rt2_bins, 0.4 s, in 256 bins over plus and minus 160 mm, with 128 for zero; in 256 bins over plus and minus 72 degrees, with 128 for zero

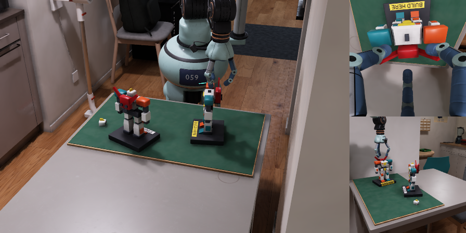R 460 45 984, 1 -2 -100, -74 67 -2, 55, tips 0 -37 147, 34 20 147, -25 14 147. Base. Camera 1769 -138 1603, -86 2 -50, 3 100 0

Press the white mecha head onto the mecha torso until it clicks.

0 114 49 137 129 128 81 213 128 140 128 118 123 128 133 125 128 128 128 128
